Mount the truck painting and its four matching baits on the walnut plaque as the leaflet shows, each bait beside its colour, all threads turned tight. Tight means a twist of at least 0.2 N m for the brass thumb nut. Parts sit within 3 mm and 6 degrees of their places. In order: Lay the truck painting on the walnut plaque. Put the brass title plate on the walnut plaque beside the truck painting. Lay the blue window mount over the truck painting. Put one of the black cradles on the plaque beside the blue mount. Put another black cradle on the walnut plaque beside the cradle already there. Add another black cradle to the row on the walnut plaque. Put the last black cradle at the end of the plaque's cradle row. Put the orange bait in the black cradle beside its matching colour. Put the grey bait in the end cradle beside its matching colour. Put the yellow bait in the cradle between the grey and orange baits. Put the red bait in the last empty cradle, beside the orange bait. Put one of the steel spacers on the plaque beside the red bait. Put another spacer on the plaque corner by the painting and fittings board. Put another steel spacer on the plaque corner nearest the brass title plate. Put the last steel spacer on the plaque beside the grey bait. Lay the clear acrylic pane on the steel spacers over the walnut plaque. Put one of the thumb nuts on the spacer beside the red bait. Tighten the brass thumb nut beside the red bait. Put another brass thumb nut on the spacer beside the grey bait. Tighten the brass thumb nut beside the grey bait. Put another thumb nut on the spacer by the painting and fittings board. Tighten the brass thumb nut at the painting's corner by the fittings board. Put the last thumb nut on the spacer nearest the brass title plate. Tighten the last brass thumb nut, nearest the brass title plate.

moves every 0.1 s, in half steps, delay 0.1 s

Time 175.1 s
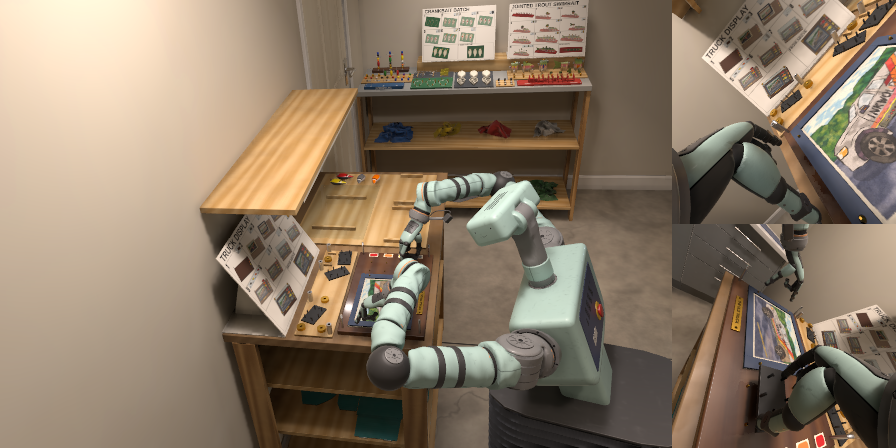C532 R530759605499600501425500434036t513505605i513571606m505537558e612730654 L497760535496600500598504479060t513510603i513411604m505464562e503722457

R514520502
R506512500501498498500
hold
hold
hold
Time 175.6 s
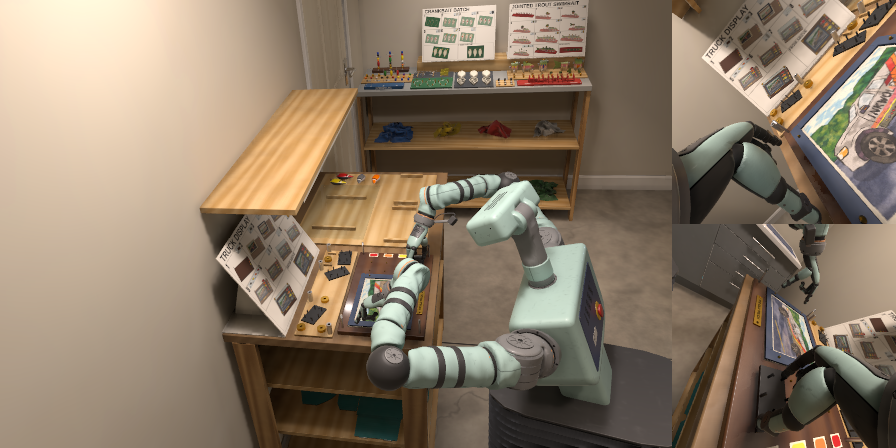C532 R533763605500600501428500431036t513505605i513571606m505537558e613731654 L497760535496600500598504479060t513510603i513411604m505464562e503722457

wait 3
R499496498
hold
R501498496
hold
hold
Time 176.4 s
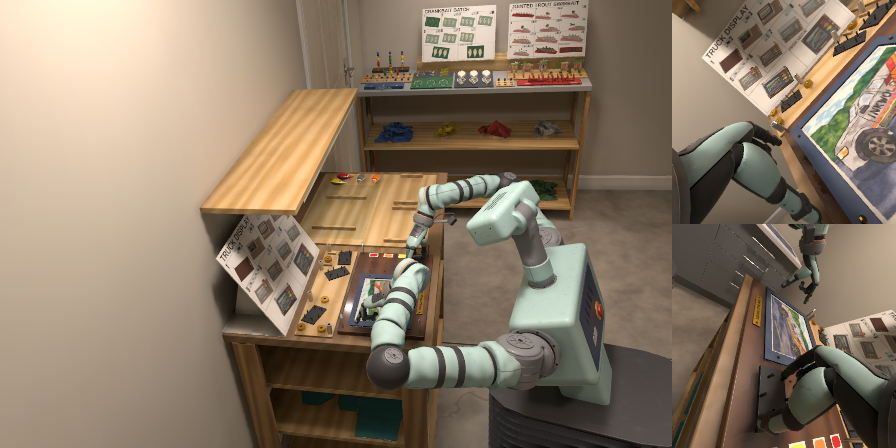C532 R533764605500600501428500431036t513505605i513571606m505537558e613731654 L497760535496600500598504479060t513510603i513411604m505464562e503722457

R501498498499498502500
R501500496499496504500
R503504497
R502506499
R502504499
